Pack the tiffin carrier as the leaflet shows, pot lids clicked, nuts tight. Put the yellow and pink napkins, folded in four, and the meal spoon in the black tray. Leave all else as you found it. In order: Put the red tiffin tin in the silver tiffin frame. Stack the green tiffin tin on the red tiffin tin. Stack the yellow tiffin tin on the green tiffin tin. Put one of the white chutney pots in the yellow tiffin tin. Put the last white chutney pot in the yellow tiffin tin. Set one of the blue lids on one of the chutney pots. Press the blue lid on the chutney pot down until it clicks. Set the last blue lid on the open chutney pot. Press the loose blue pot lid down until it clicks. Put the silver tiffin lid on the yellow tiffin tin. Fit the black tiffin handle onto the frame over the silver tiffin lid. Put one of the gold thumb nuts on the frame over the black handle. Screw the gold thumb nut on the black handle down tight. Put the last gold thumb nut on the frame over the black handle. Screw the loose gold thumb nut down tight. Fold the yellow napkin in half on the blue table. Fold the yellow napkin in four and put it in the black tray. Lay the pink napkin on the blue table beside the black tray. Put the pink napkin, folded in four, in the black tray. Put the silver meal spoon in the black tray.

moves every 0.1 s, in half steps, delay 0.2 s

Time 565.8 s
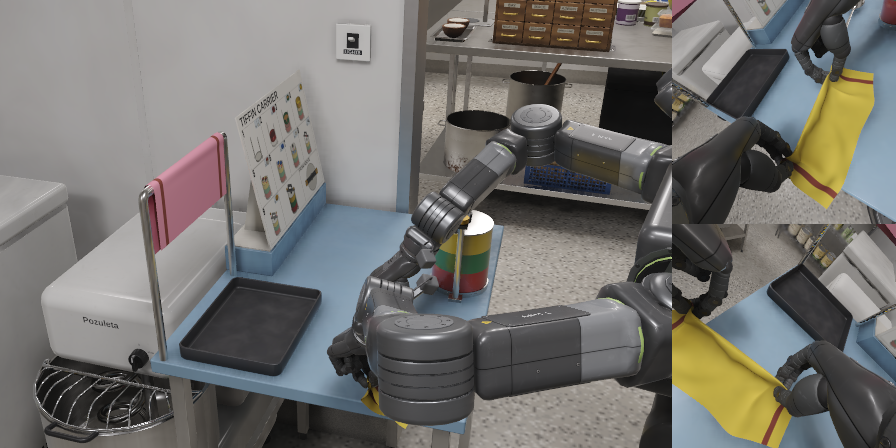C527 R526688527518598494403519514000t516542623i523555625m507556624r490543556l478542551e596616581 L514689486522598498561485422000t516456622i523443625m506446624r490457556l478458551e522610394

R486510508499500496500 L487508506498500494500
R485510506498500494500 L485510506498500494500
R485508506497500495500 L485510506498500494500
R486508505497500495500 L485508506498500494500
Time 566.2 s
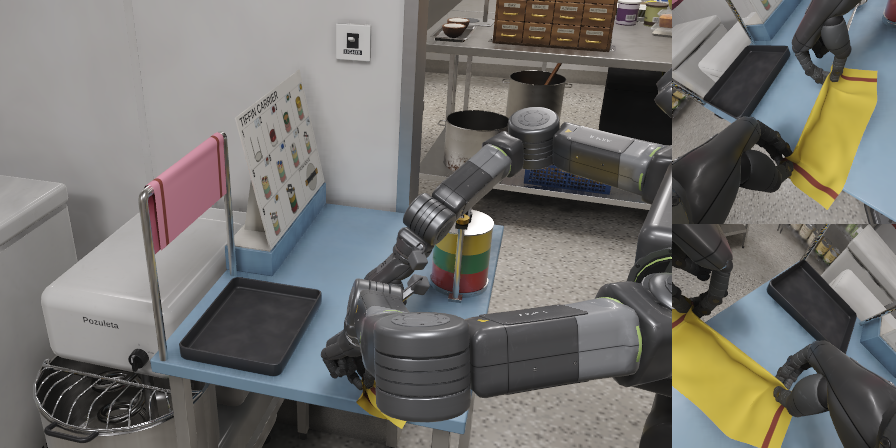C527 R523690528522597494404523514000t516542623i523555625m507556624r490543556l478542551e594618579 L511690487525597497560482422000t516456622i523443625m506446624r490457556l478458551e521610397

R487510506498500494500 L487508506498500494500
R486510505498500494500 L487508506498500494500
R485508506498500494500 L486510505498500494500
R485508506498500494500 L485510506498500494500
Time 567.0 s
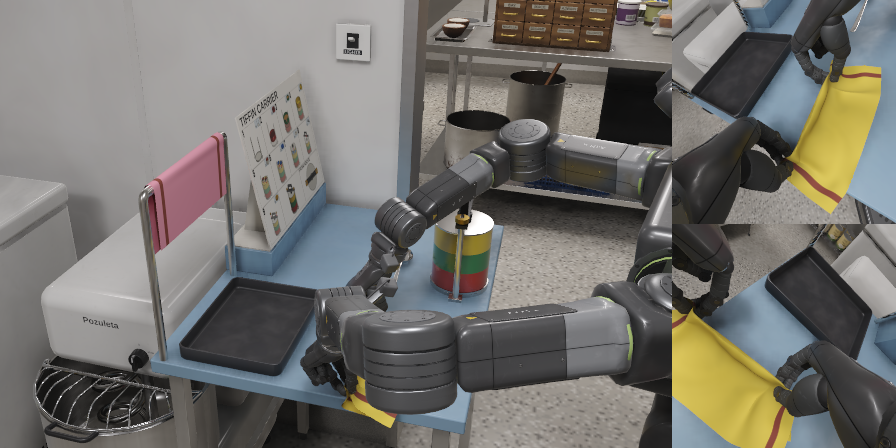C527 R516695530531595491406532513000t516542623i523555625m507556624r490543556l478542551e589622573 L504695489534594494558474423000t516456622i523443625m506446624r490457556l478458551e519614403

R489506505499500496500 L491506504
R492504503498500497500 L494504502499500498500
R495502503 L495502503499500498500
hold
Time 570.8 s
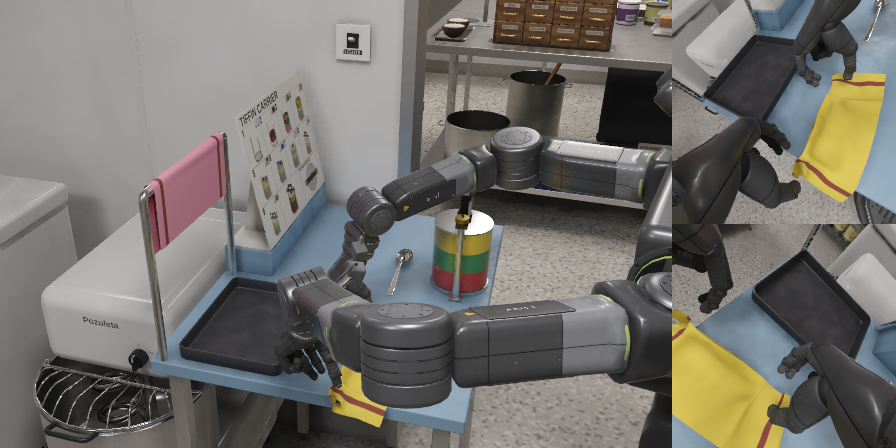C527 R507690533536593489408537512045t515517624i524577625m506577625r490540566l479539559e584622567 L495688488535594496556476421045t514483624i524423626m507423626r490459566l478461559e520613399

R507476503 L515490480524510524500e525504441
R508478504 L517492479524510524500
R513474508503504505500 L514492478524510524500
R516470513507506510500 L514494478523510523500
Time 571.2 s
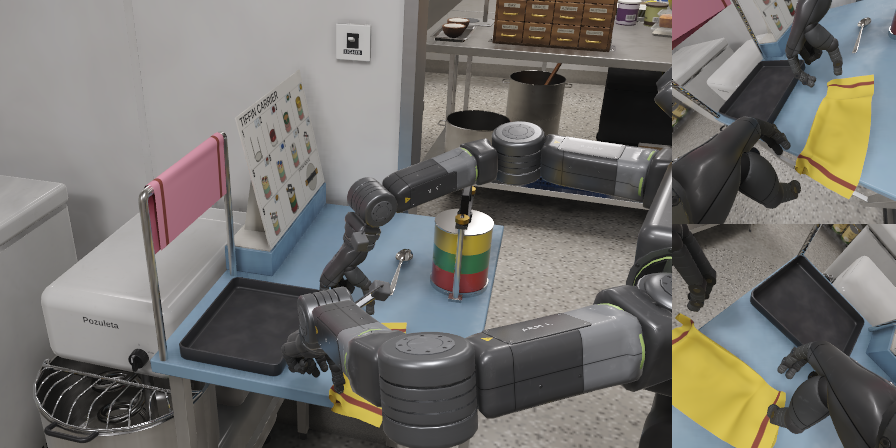C527 R508686533535593489408537512045t515517624i524577625m506577625r490540566l479539559e585619568 L497686484518598511553500415045t514483624i524423626m507423626r490459566l478461559e526614387

R521470517508506511500 L515496480522510524500
R525470519508506511500 L516496481522510524500
R527470521506506513500 L517498483523512523500
R525472519508506514500 L517500483523512523500
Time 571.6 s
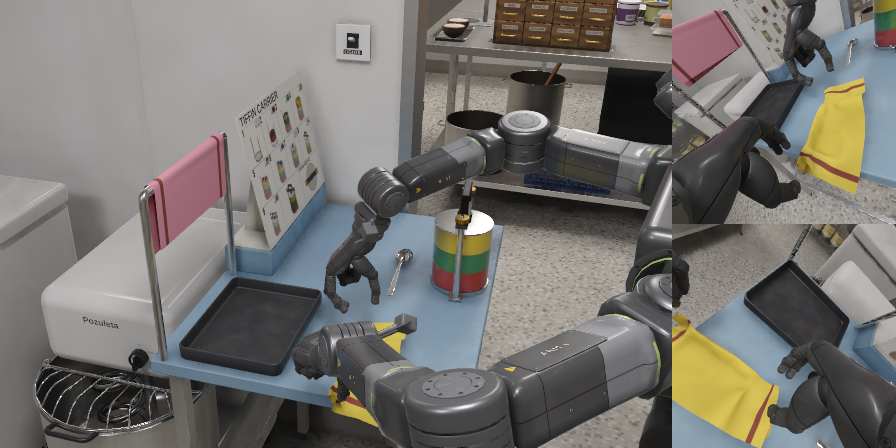C527 R511680536529595492406530517045t515517624i524577625m506577625r490540566l479539559e590614574 L499685480502597526544523413045t514483624i524423626m507423626r490459566l478461559e532618376

R525472519508506511500 L517502483524510524500
R525470519508506511500 L521504485524510524500
R525472519508506511500 L522506487523510523500
R525472519508506511500 L524508488523510523500e522524480
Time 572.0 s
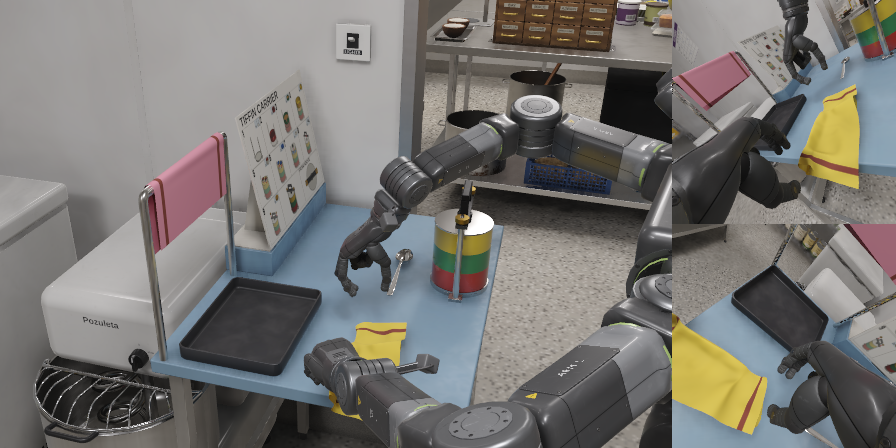C527 R515675540520598497405520523045t515517624i524577625m506577625r490540566l479539559e596609580 L501685477488590543531544416045t514483624i524423626m507423626r490459566l478461559e539622369

R525472519508506511500 L525512490523510523500
R525472519506506513500 L526516489524510524500
R527472518506506513500 L526514492524510524500
R525472519508506511500 L524518493522510524500
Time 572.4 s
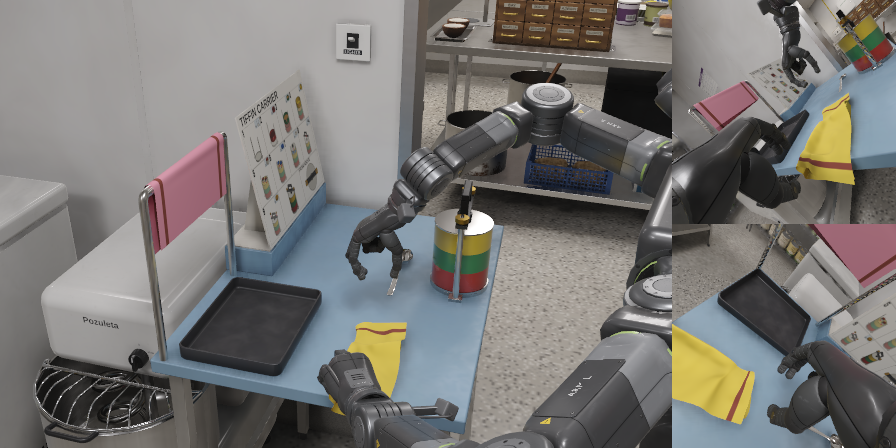C527 R520669544511599502405510528045t515517624i524577625m506577625r490540566l479539559e602605585 L505687475478578558516562423045t514483624i524423626m507423626r490459566l478461559e542626366

R525472519508506511500 L525518494522512524500
R525472519508508511500 L525518494523512523500
R524474517508506511500 L525516494522510521500
R520480515507504510500e521482510 L521514495518508519500
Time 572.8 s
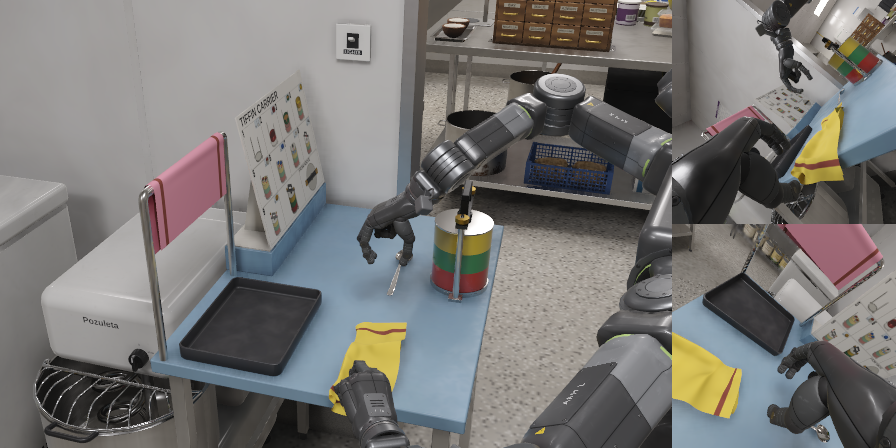C527 R524664548502600507406499533045t515517624i524577625m506577625r490540566l479539559e608602588 L510690474470563572498575434045t514483624i524423626m507423626r490459566l478461559e541630367

R515484511505504507500 L516510499513506515500
R510488508502504503500 L512506499510504510500
R506492505
R504496502501500502500 L503500500
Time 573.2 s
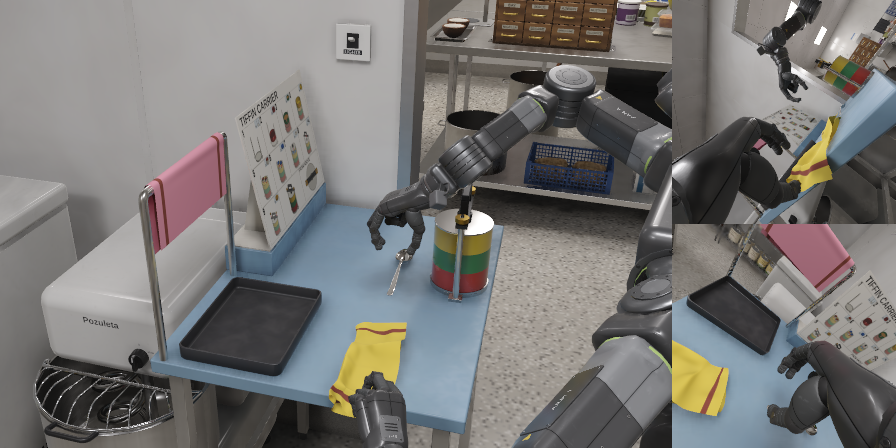C527 R528660551496599511407492536045t515517624i524577625m506577625r490540566l479539559e611599590 L514693473467549581485582444045t514483624i524423626m507423626r490459566l478461559e540634369

L501498502500500500500
hold
hold
L501506504502500499500t501501500i500499500m500499500
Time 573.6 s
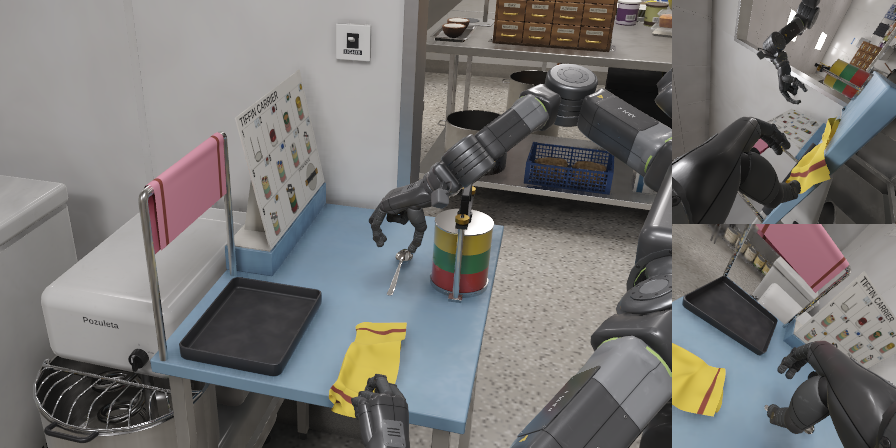C527 R528659551495599512407491537045t515517624i524577625m506577625r490540566l479539559e611599590 L514693473467548582484582445045t514483624i524423626m507423626r490459566l478461559e540635370

L498514511504500499500t501502500
L494524516506500498500t500503500i500498500m500497500
L494530519508500497500t500502500m500498500
L493530522509500499500t500504500i500496500m500497500
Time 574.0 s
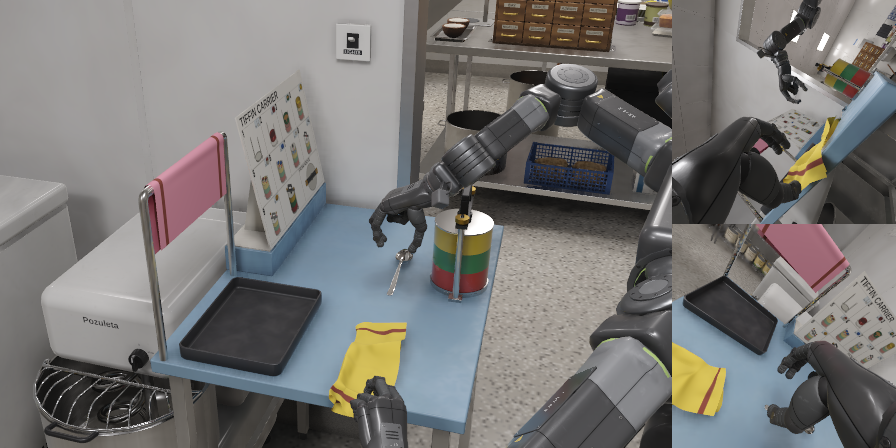C527 R528659551495599512407491536045t515517624i524577625m506577625r490540566l479539559e611599590 L513696475468546583484584448048t515484624i524422626m507422626r490459566l478461559e538638373

L493526522509500499500i500497500
L494518523
L497510524e488512525
L498502526
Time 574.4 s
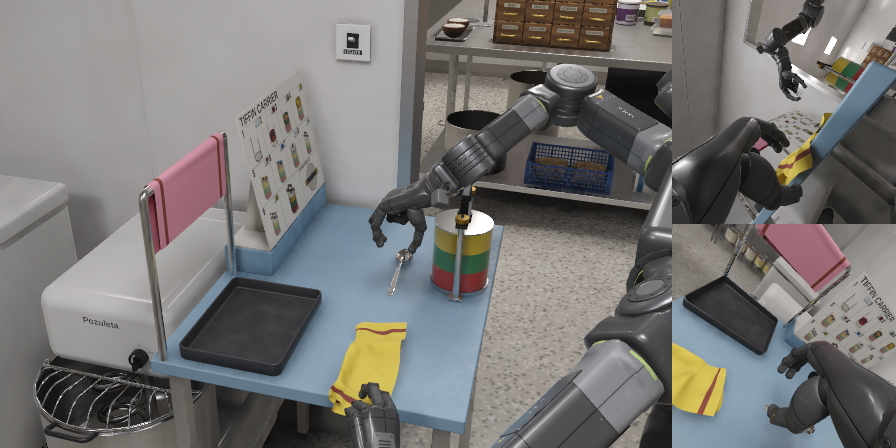C527 R528660551495599512407491536045t515517624i524577625m506577625r490540566l479539559e611599590 L511702479469541585486587453054t515488624i524418626m507419626r490459566l478461559e535644380

L497498527
L497498527
L497498527
L497498524
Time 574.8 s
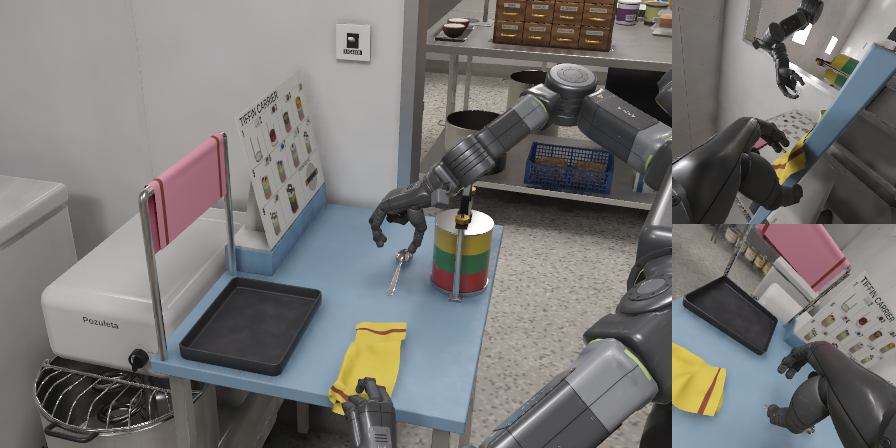C527 R528660551495599512407491536045t515517624i524577625m506577625r490540566l479539559e611599590 L510703485468542585486587452055t515488624i524418626m507419626r490459566l478461559e533646384

L498498521
L499498516
L501498512
hold
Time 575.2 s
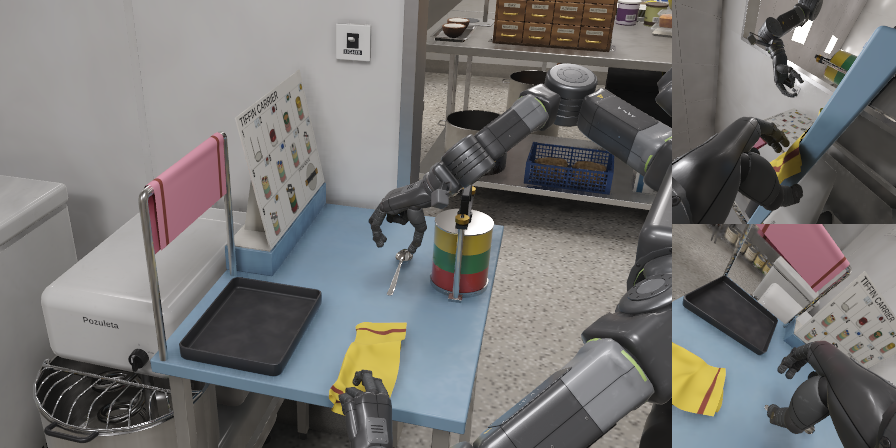C527 R528660551495599512407491536045t515517624i524577625m506577625r490540566l479539559e611599590 L509703489468542585486587452055t515488624i524418626m507419626r490459566l478461559e532647386

hold
hold
L503494500t500499500i500501500m500501500
L502492499t500496500i500503500m500503500
L502490499i500502500m500502500l501500500
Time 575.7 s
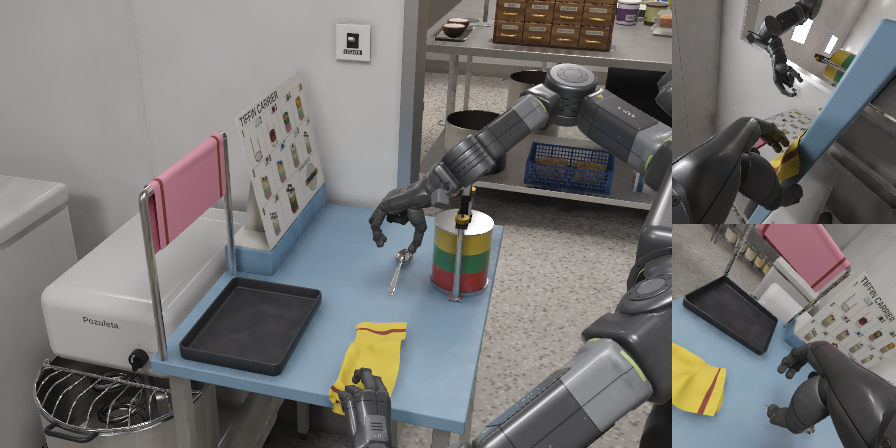C527 R528660551495599512407491536045t515517624i524577625m506577625r490540566l479539559e611599590 L509703490468542585486587452054t515488624i524418626m507419626r490459566l478461559e532648387

L503490498t500491499i500504499m499504499r500500498l501500499
L503490498t500496500i500504500m500504500r500500501l501500500
L500488497t500496500i500503500m500504500r500501500
L500488497t500500501m500502500r500500501l500500501
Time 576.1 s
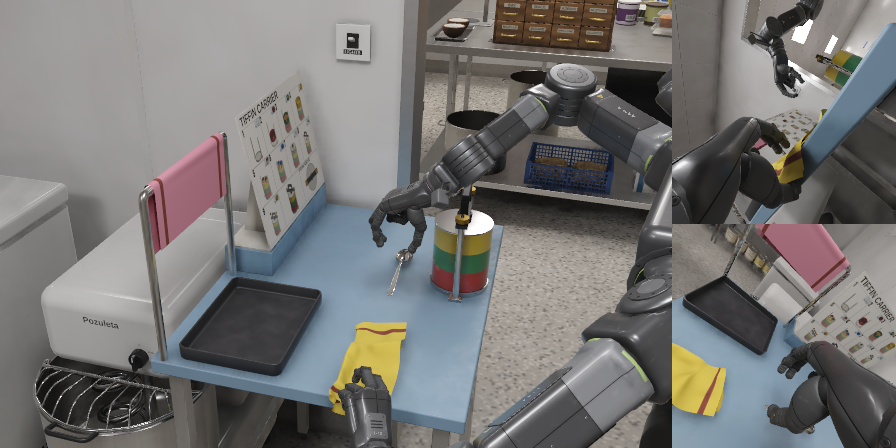C527 R528660551495599512407491536045t515517624i524577625m506577625r490540566l479539559e611599590 L509701489468542585486587452043t515481624i524423625m506423625r490459565l479461559e532647386

L500488497t500497500i500505500m500505500
L502490496t500496500i500505500m500505500
L502490496t500495500i500505500m500505500
L502490499t500496500i500505500m500504500
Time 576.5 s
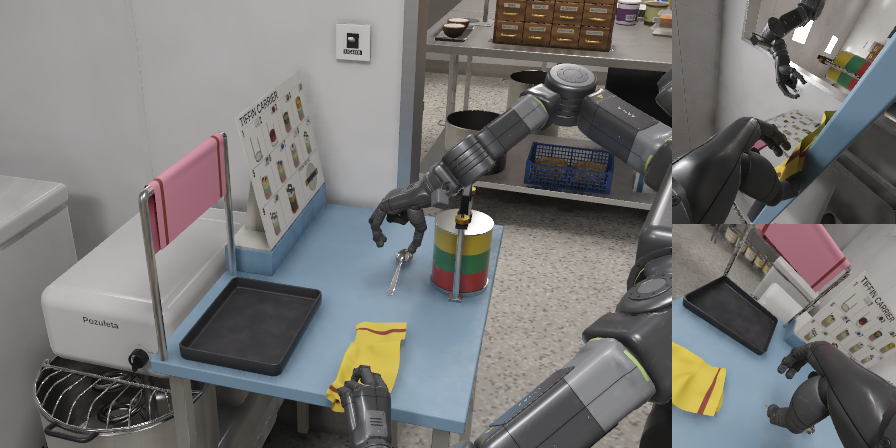C527 R528660551495599512407491536045t515517624i524577625m506577625r490540566l479539559e611599590 L509699489468542585486587452036t515479624i524428626m506428625r490460566l479461560e532645384

L502490499t500497499i500503499m500502499
L500494497t500490498i499506499m500506499r500500498l500500498
L500500497t500496500i500504500m500505500r499500500l500501500
L500502497r500500501l500500501
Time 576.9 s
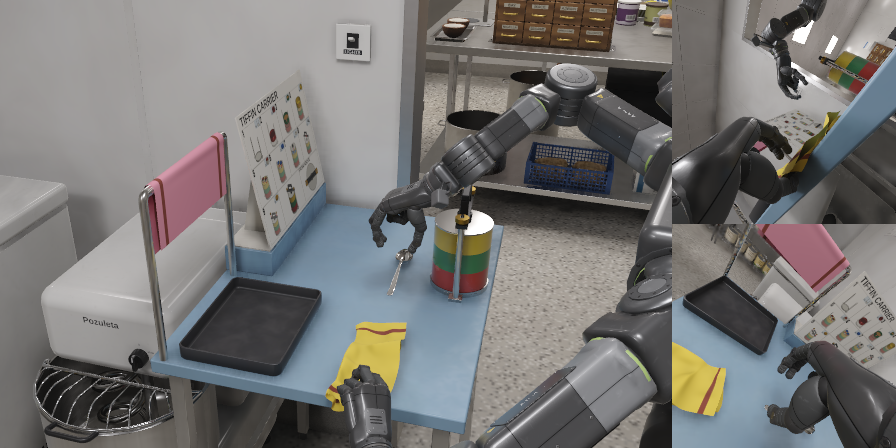C527 R528660551495599512407491536045t515517624i524577625m506577625r490540566l479539559e611599590 L509698488468542585486587452025t515473624i523433625m506433625r490459565l479461559e532644383

Lt500499501i501503501m500504501l500500501
L502500496t500497500i500504500m500504500
L502502496t500496500i500505500m500505500
Lt500496500i500506500m500504500
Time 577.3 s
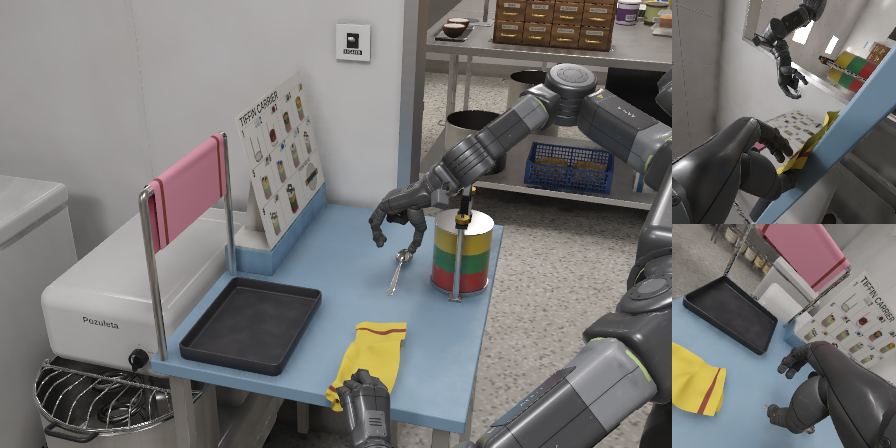C527 R528660551495599512407491536045t515517624i524577625m506577625r490540566l479539559e611599590 L508699488468542585486587452016t515469624i524437626m506439626r490459566l479461560e532645383

L502500499t500496500i500505500m500505500
L502500499t500496500i500506500m500505500
L502500499t500496500i500506500m500506500
L502500499t499496500i500506500m500506500
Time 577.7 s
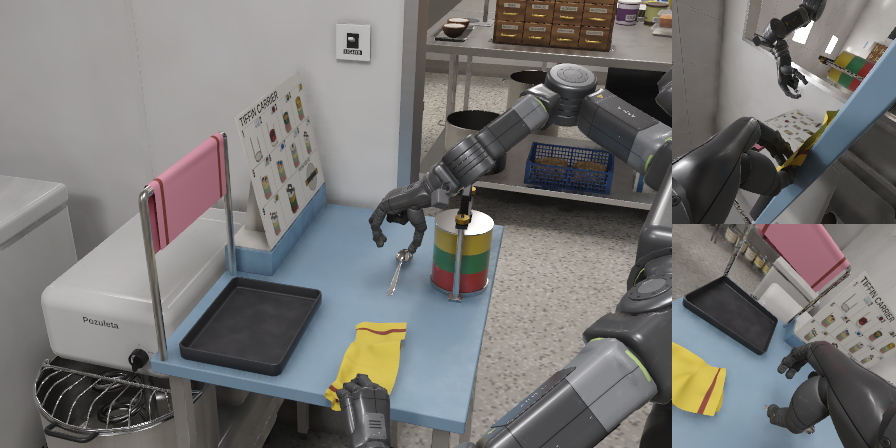C527 R528660551495599512407491536045t515517624i524577625m506577625r490540566l479539559e611599590 L508700487468542585486587452005t516464624i524444626m506444626r490459566l479461560e533645383

Lt499496500i500506499m500506500
Lt500495500i500506498m500506499
Lt500494499m500505499
Lt500492498i498504499m499505498
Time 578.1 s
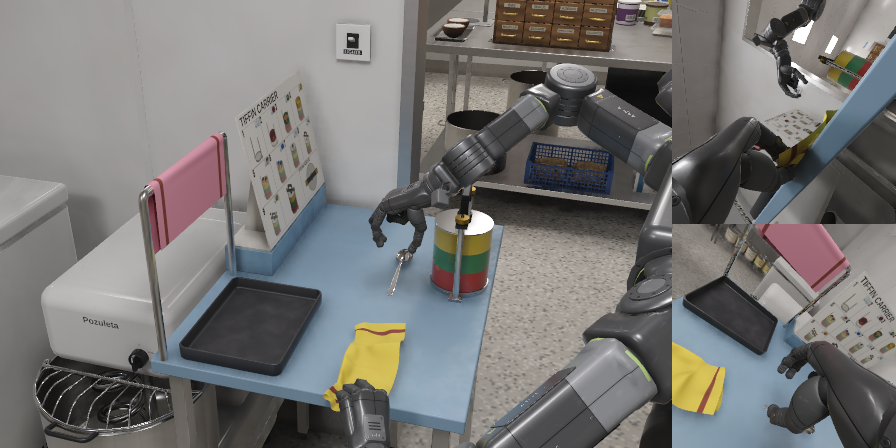C527 R528660551495599512407491536045t515517624i524577625m506577625r490540566l479539559e611599590 L508700487468542585486587452000t515463625i525449626m507449627r490459566l479461560e533645384

Lt501484494i497507497m498509495r500500497l500500498
Lt502477491i496511496m498512493l501500497
Lt502476490i496512495m499512493
Lr500500497l501499497
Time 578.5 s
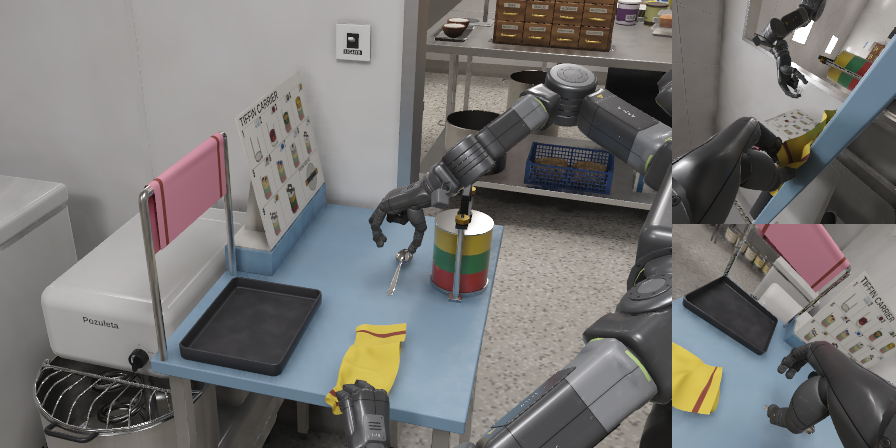C527 R528660551495599512407491536045t515517624i524577625m506577625r490540566l479539559e611599590 L508700487468542585486587452000t515462625i525450626m505451626r490459564l479461558e533645384

hold
Lr500500497l500500498
Lr500500497l500500498
Ll500500498
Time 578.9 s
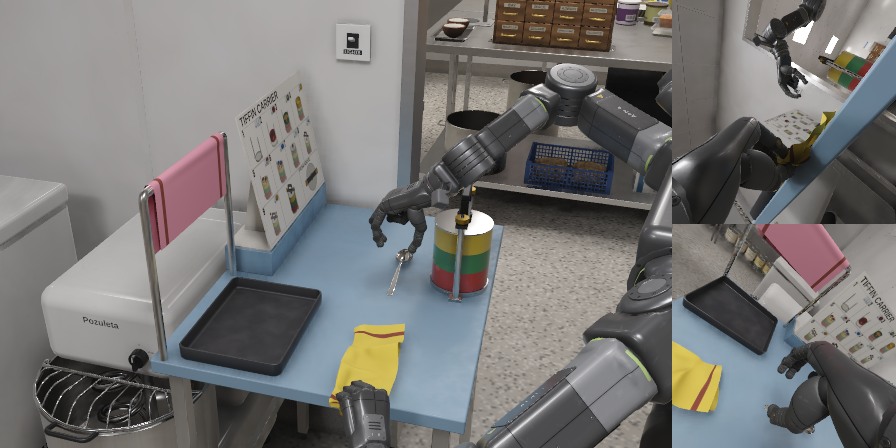C527 R528660551495599512407491536045t515517624i524577625m506577625r490540566l479539559e611599590 L508700487468542585486587452000t516460624i525449626m503454625r491460561l479460555e533645383

Lr499499497l500499498
Ll500499498
Lr500499498
Lr500499498l500499499
Ll500499499
Lr500499499
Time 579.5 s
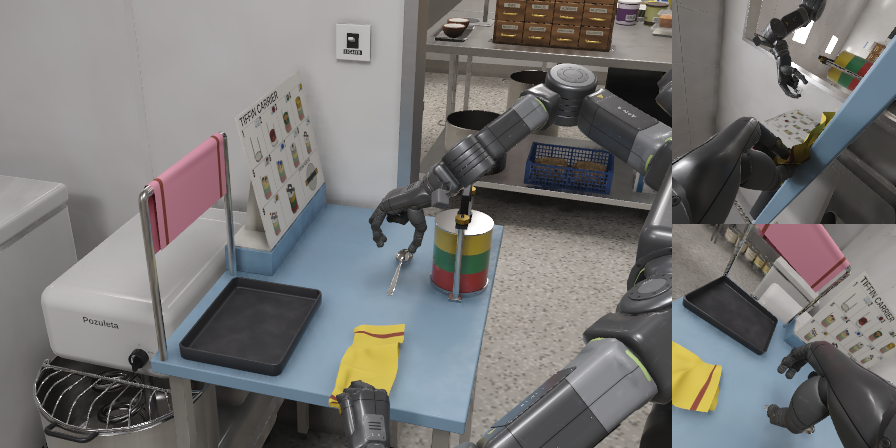C527 R528660551495599512407491536045t515517624i524577625m506577625r490540566l479539559e611599590 L508700487468542585486587452000t516460624i525449626m503454625r490458556l478458551e533645383

Lr500499499
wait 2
L503494500
L503490500
L502482503
L503478505
L505476507
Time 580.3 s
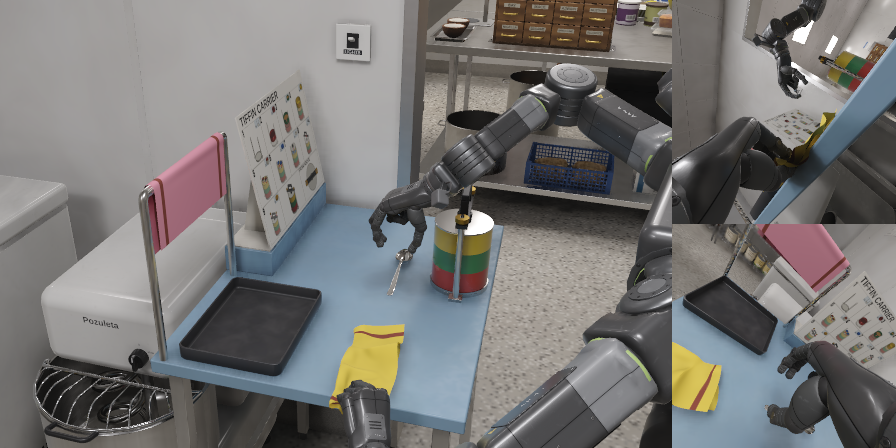C527 R528660551495599512407491536045t515517624i524577625m506577625r490540566l479539559e611599590 L508699487468542585486587452000t516459624i525449626m503454625r490457556l478458551e533644383

L505476507
L503476505e498486497
L503476505e498486497
L503476505e498488497
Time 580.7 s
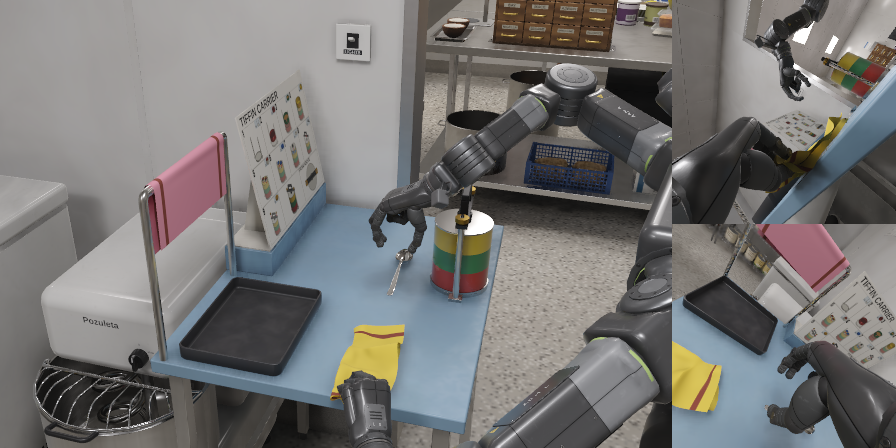C527 R528660551495599512407491536045t515517624i524577625m506577625r490540566l479539559e611599590 L509694488468542585486587452000t516459624i525449626m503454625r490457556l478458551e533642381

L505476507
L503478505
L505480504
L504486502
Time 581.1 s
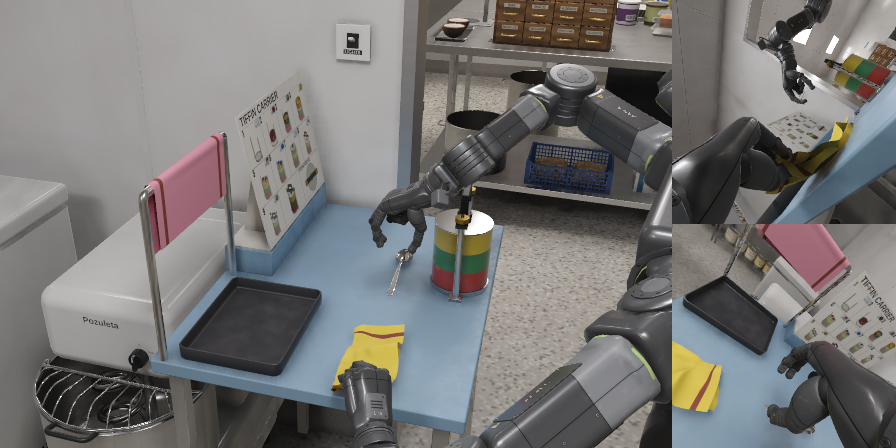C527 R528660551495599512407491536045t515517624i524577625m506577625r490540566l479539559e611599590 L509690489468542585486587452000t516459624i525449626m503454625r490457556l478458551e533640380

L502488503
hold
hold
hold
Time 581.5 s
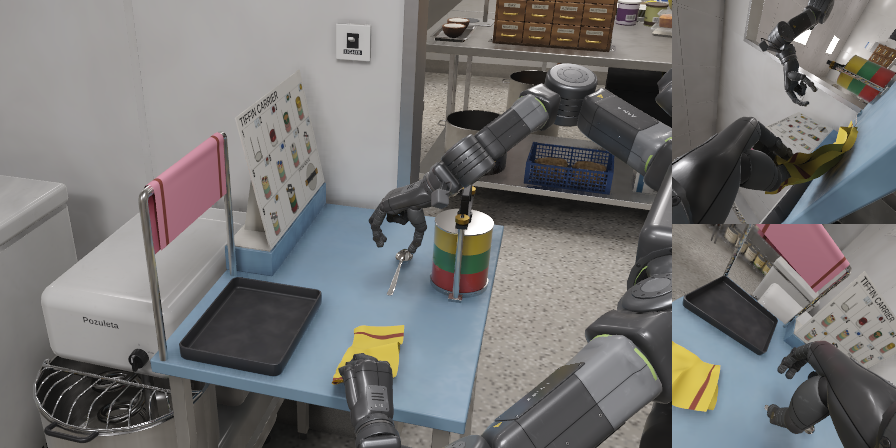C527 R528660551495599512407491536045t515517624i524577625m506577625r490540566l479539559e611599590 L509687490468542585486587452000t516459624i525449626m503454625r490457556l478458551e533639380

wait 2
Le510512490
Le517520486
Le516522489
Le516520489
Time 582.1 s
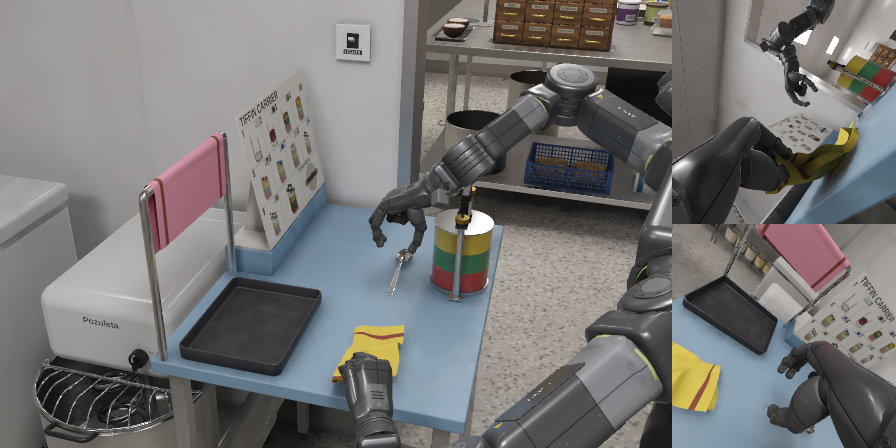C527 R528660551495599512407491536045t515517624i524577625m506577625r490540566l479539559e611599590 L509687490468542585486587452000t516459624i525449626m503454625r490457556l478458551e535641378

Le518522487
L503494500e516518489
L503486505496500501500e510504490
L504474509491500504500
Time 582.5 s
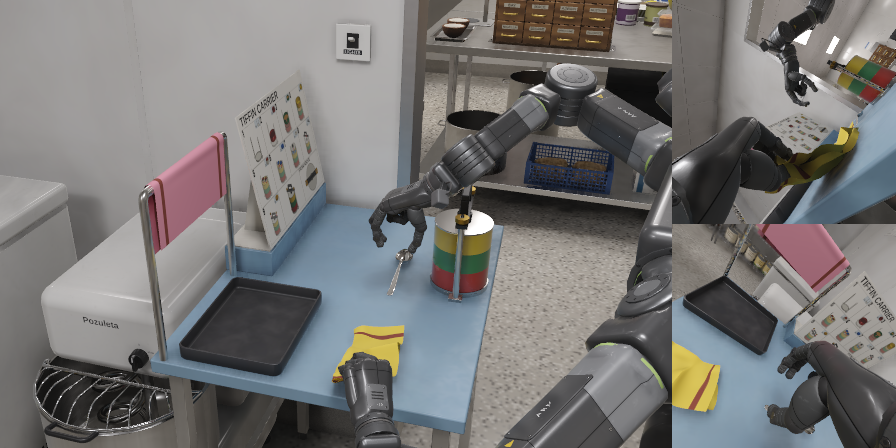C527 R528660551495599512407491536045t515517624i524577625m506577625r490540566l479539559e611599590 L509687490468542585486587452000t516459624i525449626m503454625r490457556l478458551e538645376

L504462517485500506500
L506452523480500507500
L509448523480500507500
L508446521480500507500
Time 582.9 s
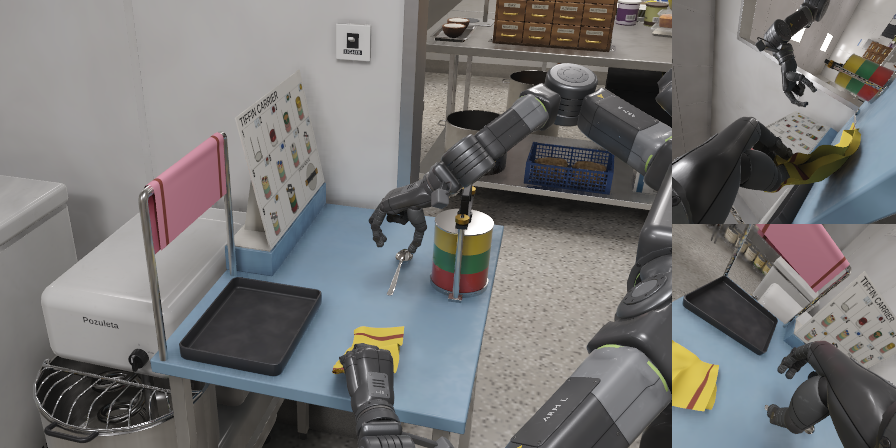C527 R528660551495599512407491536045t515517624i524577625m506577625r490540566l479539559e611599590 L509682492467548582484582445000t516459624i525449626m503454625r490457556l478458551e538642374

L508448521479500505500
L506448523477500506500
L506448523479500508500
L507448524479500508500t502480492
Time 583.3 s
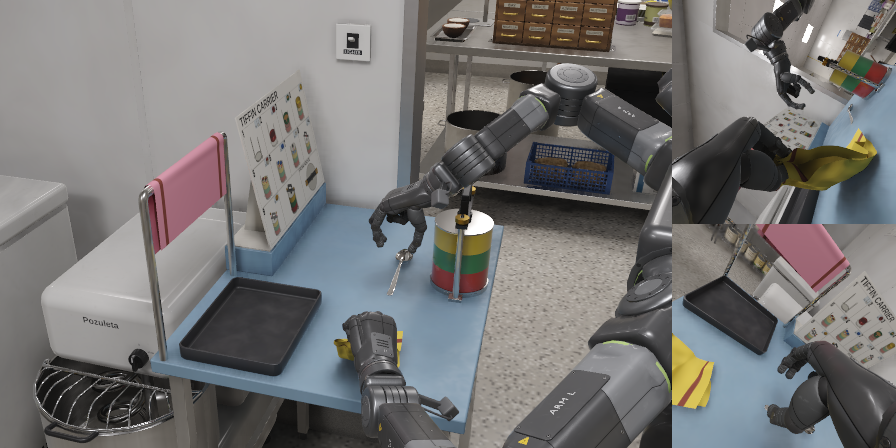C527 R528660551495599512407491536045t515517624i524577625m506577625r490540566l479539559e611599590 L510672496465558573481572433000t516459624i525449626m503454625r490457556l478458551e538637373

L506450523480500507500e498528514
L505450521480500507500e492528523
L502450520477500506500
L495448521477500506500
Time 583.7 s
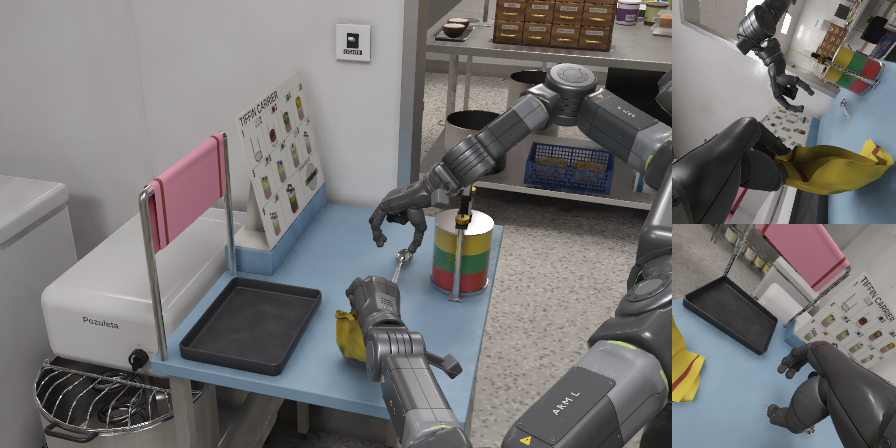C527 R528660551495599512407491536045t515517624i524577625m506577625r490540566l479539559e611599590 L511662501462567564477560423000t516459624i525449626m503453625r490457556l478458551e536641376

L492448520476500507500
L492452520476500507500
L490452521477500509500
L488450521477500509500
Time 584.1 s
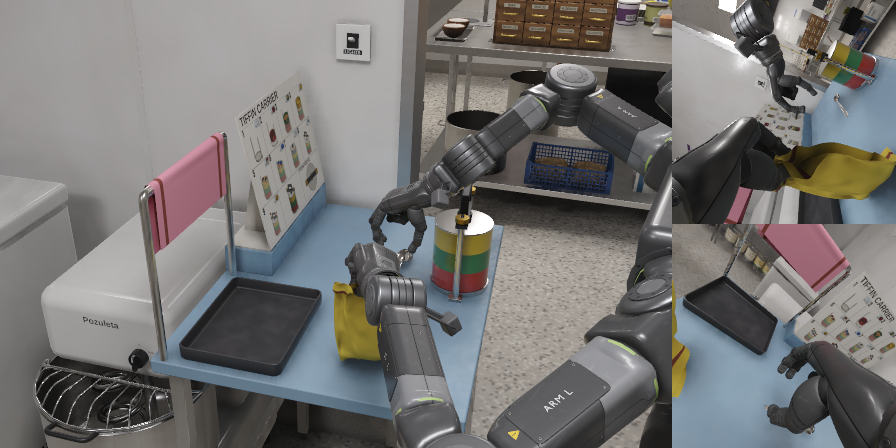C527 R528660551495599512407491536045t515517624i524577625m506577625r490540566l479539559e611599590 L509652504459575552474545414000t516459624i525449626m503453625r490457556l478458551e530638384

L487450519476498507500
L488452518476498507500
L488452518476500507500
L487450519477500506500
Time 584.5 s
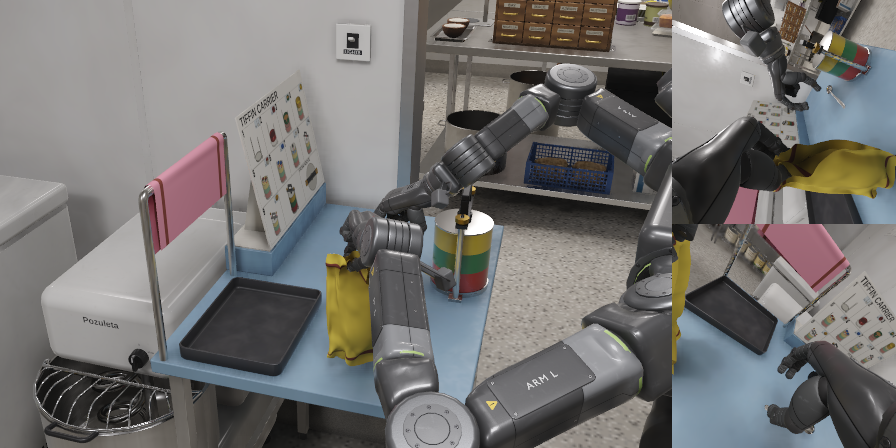C527 R528660551495599512407491536045t515517624i524577625m506577625r490540566l479539559e611599590 L506643508454580538473528408000t516459624i525449626m503453625r490457556l478458551e523632396

L487454516480500507500
L490462514482500505500
L495472511486500505500
L497478507491500504500
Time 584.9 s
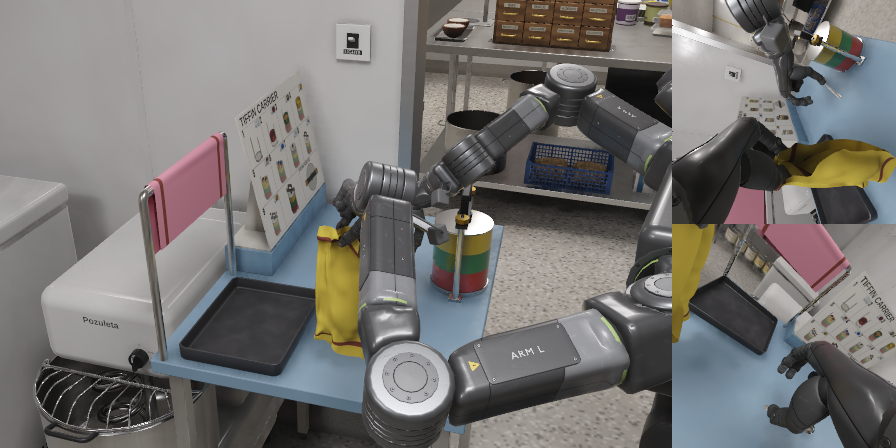C527 R528660551495599512407491536045t515517624i524577625m506577625r490540566l479539559e611599590 L502633511451583525472512405000t516459624i525449626m503453625r490457556l478458551e518624407

L500486503495500503500
hold
hold
hold
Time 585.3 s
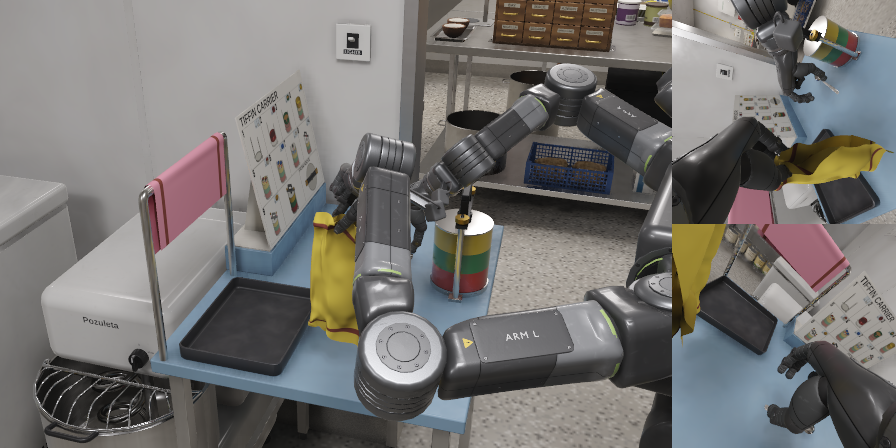C527 R528660551495599512407491536045t515517624i524577625m506577625r490540566l479539559e611599590 L501630512449584520472505404000t516459624i525449626m503453625r490457556l478458551e517622410

hold
hold
hold
hold
